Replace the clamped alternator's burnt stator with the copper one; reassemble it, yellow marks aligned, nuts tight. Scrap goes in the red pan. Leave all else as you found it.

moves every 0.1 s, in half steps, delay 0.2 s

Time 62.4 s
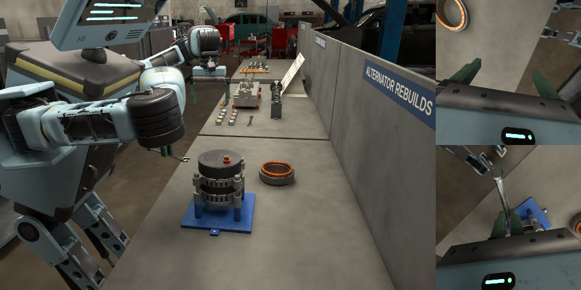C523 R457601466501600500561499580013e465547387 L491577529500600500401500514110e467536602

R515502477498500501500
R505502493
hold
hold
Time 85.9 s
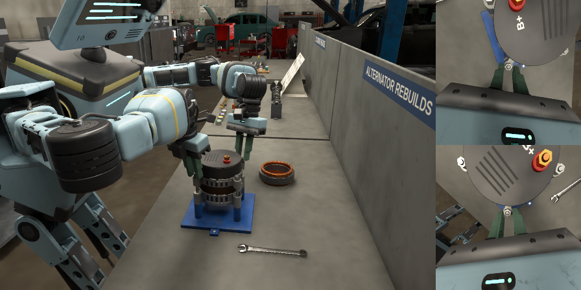C523 R481606444517598512558499419019e448551364 L514605468482598488441500581019e490552544

R500500504500600500500e530482534 L502500495499600498500e493498450
R501500506500604500500 L500500496500604500500
R501500506502598499500 L500498496500598500500
R499500503502562499500 L500502496500562500500
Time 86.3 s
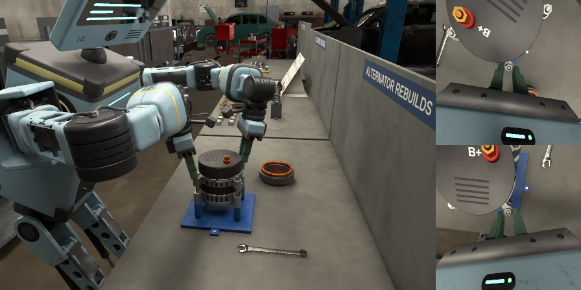C523 R480606445521598497487499401019e454548371 L515605467479598503512500599019e489553533

R500500500500516500481 L499500498500516500481
R503500496500460500500e487498482 L499500503500458500500e503498521
R500500496501416502500 L500500504500414500500
R503500496500398500500 L500500504500398500500e508498549
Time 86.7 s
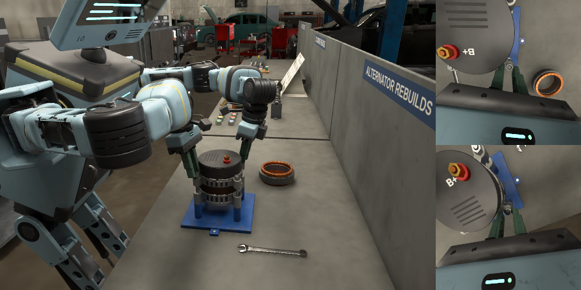C523 R480606445520598492466499406013e455548372 L515605466480598507534500594013e488553531

R503500496500398500500 L500500504500400500500
R503500496500400500500 L498500505500402500500
R505500497500400500500e476508474 L498500505500402500500e503490552
R505500497498402501500 L495500504500402500500
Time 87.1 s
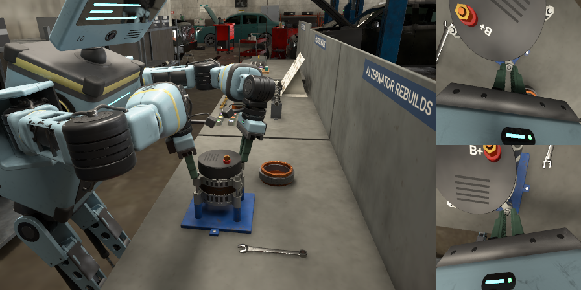C523 R480606444519598509546500411012e449551365 L515605467482598490453500588012e490553542

R505500497500400500500 L495500504500402500500
R506500499500400500500 L495500504501402502500e496472533
R506500499499400498500 L495500503501402502500
R507500501499414498500 L495500503501414502500e494468519
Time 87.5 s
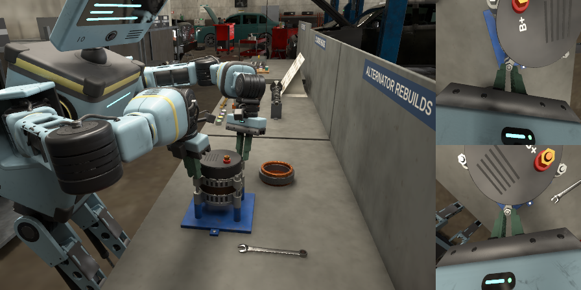C523 R481606443509598519590500456012e446553362 L514605468492598481410500543012e490549551

R504500500500452500500 L495500503499452503500
R503500501502484499510 L497500504500484500510
R503500501499498498507 L497500504501498502507
hold
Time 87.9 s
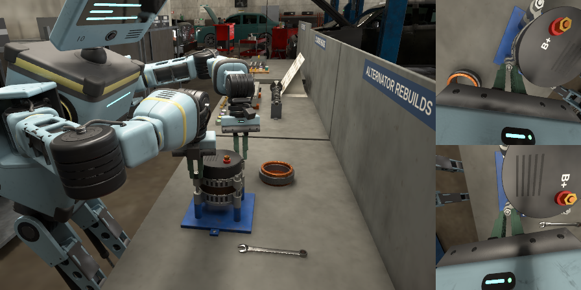C523 R482606443499598521600500505012e447555363 L513605468501598479400500495012e489545553

L500500500
hold
hold
R496500502501540502500e492488493 L503500501500542500500
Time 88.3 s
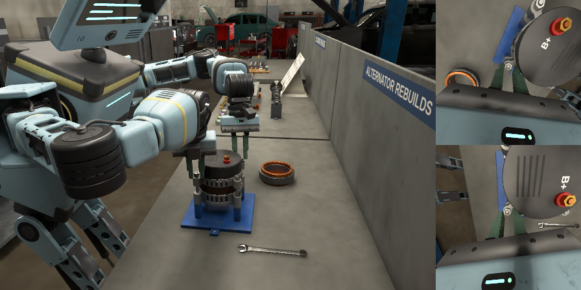C523 R482605443500598520600499505019e448554363 L513605468501598479400499495019e489545553

R494502501503582501500 L504502500501582497500
R496502500502598499500 L505502497499598498500
R496502502500598500500 L505502496500598500500
R497498504500598500500 L505500497500600500500
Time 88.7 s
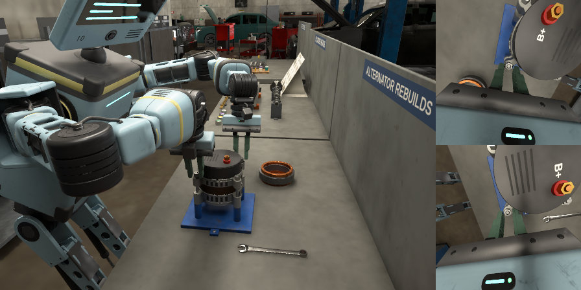C523 R481606443507598520594500467019e446553362 L514605468494598481405500533019e490549550

R497498504501598502500e516480519 L503500496500600500500
R495500504501600502500 L500500496502600499500
R497500504500600500500 L500500496502598499500e494500447
R498500505502600499500 L502500495500600500500
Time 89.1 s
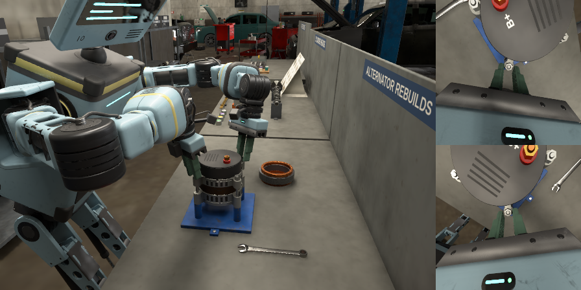C523 R480605444518598510548500412019e449549365 L515605467481598490452500588019e490553540

R501500506502604499500 L502498495500602500500
R503500505500594500500e530488539 L500500496500594500500e491496458
R501500502500554500500 L499500498500556500500
R500500500500504500481 L500500500499504498481
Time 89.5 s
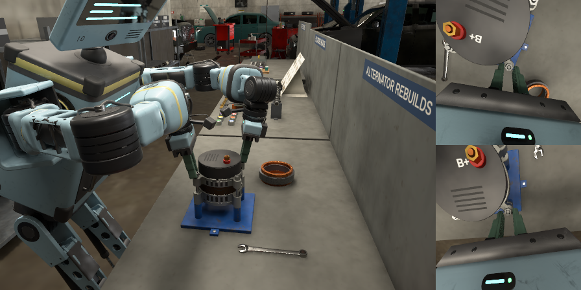C523 R480606445519598493468500405019e456547373 L515605466480598507532500595019e488553530

R501500497500450500500 L501500502499448498500
R500500496500410500500 L502500504498410501500e509500542
R501500497500398500500e468508462 L500500504498398501500
R501500497500400500500 L500500504500400500500
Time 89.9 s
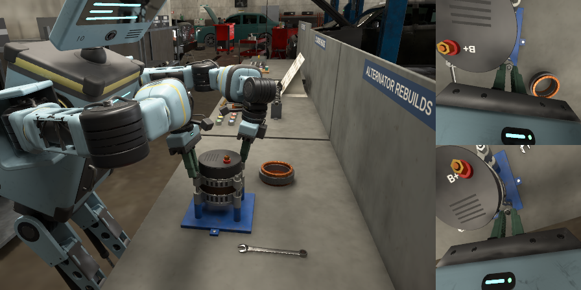C523 R480606445520598497486500401012e453548370 L515605466480598503514500599012e489552534

R503500496500400500500 L498500505500400500500
R503500496500402500500 L498500505500402500500
R504500498500402500500e485510483 L498500505500402500500e500488547
R504500498500402500500 L496500506500402500500
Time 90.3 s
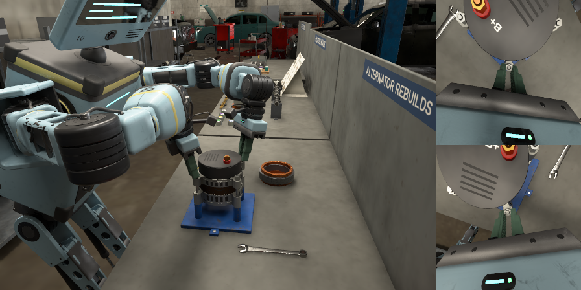C523 R480605444516598514564500423012e447551363 L514605467484598486436500577012e490552545

R504500500500402500500 L495500504500402500500e496468533
R504500500500400500500 L495500504500402500500
R504500500499420498500 L495500504500420500500e494470516
R503500501499458498500 L497500504501458502500
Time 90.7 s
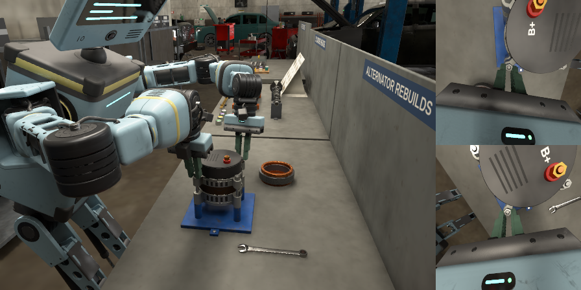C523 R481605443504598521597501477012e447554362 L514605468496598480403501522012e489546552

R501500502500506500510 L499500503501506502510
R498500501499556498507 L501500502501556502507
R496500502499588498500e493486495 L503500501500588500500
R496500502500598500500 L504502498502598499500
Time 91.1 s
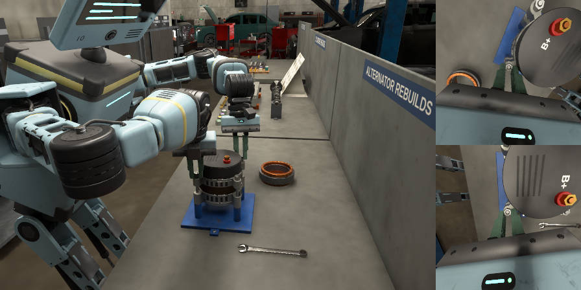C523 R481605444503598521599500486019e447554362 L514605468497598479401500513020e489546553

R496500502500598500500 L504500498502598499500
R496500502500598500500e510482511 L505498496500598500500
R495500504502600499500 L503502496500600500500
R498500505502598499500 L502500495500600500500e495504449
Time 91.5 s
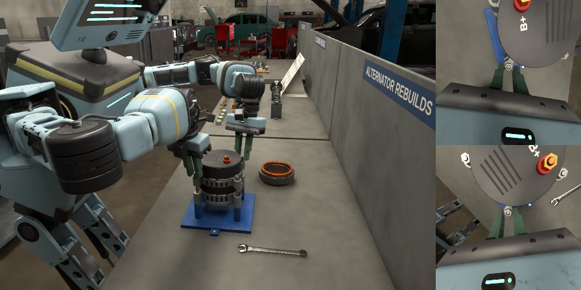C523 R481606444516598513565500424019e448551363 L515605468484598487435500576019e490552545

R497502504501598502500 L502502495502598499500
R500500504501602502500e531486536 L502498495502600499500
R501498506500606500500 L500500496500606500500
R500500504500580500500 L499500498500580500500
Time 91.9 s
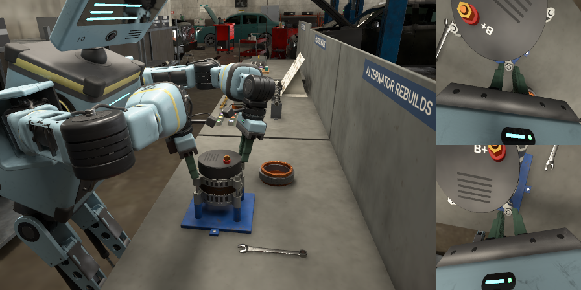C523 R480606445520598499496500400019e453548370 L515605466479598501504500600019e489553534

R500500500500538500481 L499502498500536500481
R501500497500482500500 L500500500499480498500e503494510
R501500497502428499500e476504469 L501500502499430498500
R501500497500402500500 L500500504498404501500
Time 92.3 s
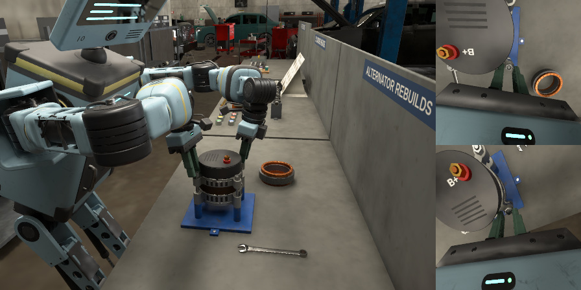C523 R480605445519598492462499407013e456547373 L515605466481598508537499593013e488552530

R503500496500398500500 L500500504498398501500e507498552
R503500496500398500500 L498500505500400500500
R504500498500398500500 L498500505500402500500
R504500498500400500500e481512478 L498500505500402500500e503490547
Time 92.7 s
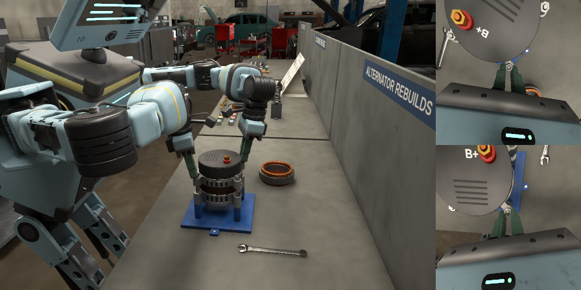C523 R480605444519598508539500408012e449549365 L515605467481598492460500592012e490552541

R506500499500400500500 L495500504500402500500
R506500499500402500500 L495500504498402501500e498478541
R507500501502402499500 L495500503498402501500e495468531
R505500502502402499500 L495500503501404502500
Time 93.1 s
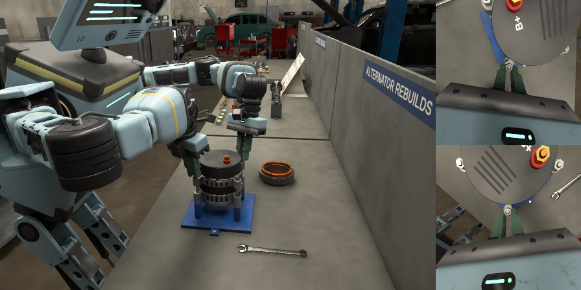C523 R481605443510598517587500450012e446552362 L514605468490598482413501550012e490549550

R505500502502434499500 L495500503501436502500
R504500503502476499510 L496500502501476502510
R499500503501528497507e495490498 L499500503501528502507
R497500504499572498500 L501500502501572502500
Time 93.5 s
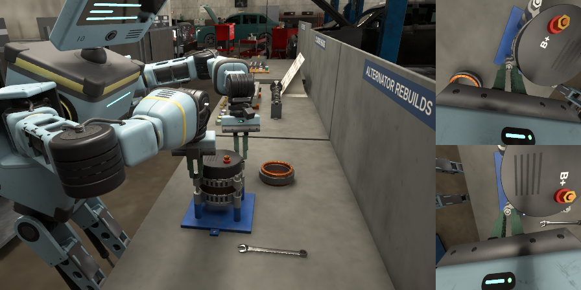C523 R482605443498598521600501504012e447554363 L514605468502598479400501496012e489545553

R496500502500592500500 L504500500500594500500
R496502500503598501500 L505502497500600500500
R496500502502598499500e505484506 L505500496500598500500
R497500504500600500500 L502500495502598499500e500510453
